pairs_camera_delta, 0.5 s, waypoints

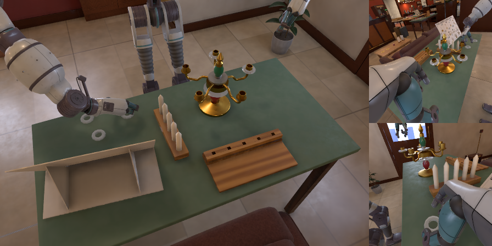R -255 -69 1187, 13 1 99, 98 16 -14, 40, tips 22 16 146, 22 100 147, 9 55 93. L 416 -425 1194, -32 49 81, 35 -74 58, 40, tips 22 -16 146, 22 -99 147, 8 -54 93. Base. Camera 941, 0 -62 -79

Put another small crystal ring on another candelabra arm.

R: position x=+1 y=+13 z=+18 rotation rx=-0.5 ry=+1.3 rz=+1.6 grip=-8 thumb thumb_x=+1 thumb_y=+7 thumb_z=-2 index index_x=+1 index_y=-7 index_z=-2 middle middle_x=+0 middle_y=+0 middle_z=-2 | L: position x=-1 y=+1 z=+0 rotation rx=+0.0 ry=-0.4 rz=+0.2 grip=-1 thumb thumb_x=+0 thumb_y=+0 thumb_z=+0 index index_x=+0 index_y=+0 index_z=+1 middle middle_x=+0 middle_y=+0 middle_z=+0 | base forward=+0 left=+0 turn_left=+0.0
